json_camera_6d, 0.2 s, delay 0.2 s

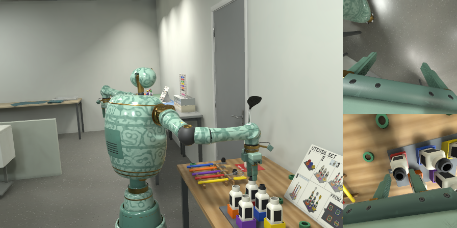R 375 289 1444, 5 99 16, 18 15 -97, 46. L -510 23 2495, 5 99 16, -65 -9 76, 110. Base. Camera 1502, -5 -99 -16
{"right": {"position": [0.375, 0.289, 1.444], "rotation": [0.983, -0.080, 0.167, 0.178, 0.149, -0.973], "gripper": 0.046}, "left": {"position": [-0.510, 0.023, 2.495], "rotation": [-0.762, 0.140, -0.632, -0.646, -0.095, 0.757], "gripper": 0.110}, "base": [0.000, 0.000, 0.000]}

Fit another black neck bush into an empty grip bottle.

{"right": {"position": [0.373, 0.245, 1.476], "rotation": [0.978, -0.083, 0.192, 0.202, 0.149, -0.968], "gripper": 0.046}, "left": {"position": [-0.510, 0.023, 2.495], "rotation": [-0.762, 0.141, -0.632, -0.646, -0.095, 0.757], "gripper": 0.110}, "base": [0.000, 0.000, 0.000]}
